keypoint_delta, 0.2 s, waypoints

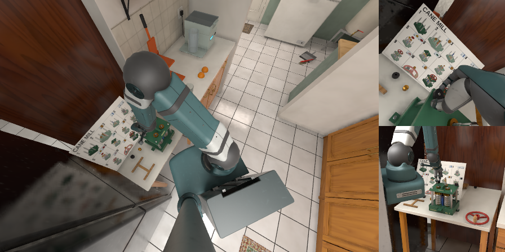R -304 744 311, 0 100 0, -89 0 45, 17, tips 16 25 125, 14 70 125, 7 43 74. Base. Camera 929, 0 90 44, 100 0 0

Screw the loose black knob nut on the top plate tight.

R500500500496500503504500499t484504500i514496500m500500500 B500500500
